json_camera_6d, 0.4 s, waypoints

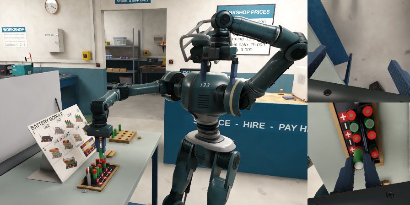R -250 222 1091, -1 97 25, -98 -6 21, 17. L 234 -83 849, -1 97 23, 68 17 -71, 110. Base. Camera 610, 1 -97 -23
{"right": {"position": [-0.250, 0.222, 1.091], "rotation": [-0.218, 0.238, -0.946, -0.976, -0.059, 0.210], "gripper": 0.017}, "left": {"position": [0.234, -0.083, 0.849], "rotation": [0.730, -0.154, 0.666, 0.683, 0.175, -0.709], "gripper": 0.110}, "base": [0.000, 0.000, 0.000]}

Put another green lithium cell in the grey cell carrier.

{"right": {"position": [-0.252, 0.241, 1.097], "rotation": [-0.218, 0.234, -0.947, -0.976, -0.060, 0.210], "gripper": 0.000}, "left": {"position": [0.234, -0.083, 0.849], "rotation": [0.730, -0.155, 0.666, 0.683, 0.175, -0.709], "gripper": 0.110}, "base": [0.000, 0.000, 0.000]}
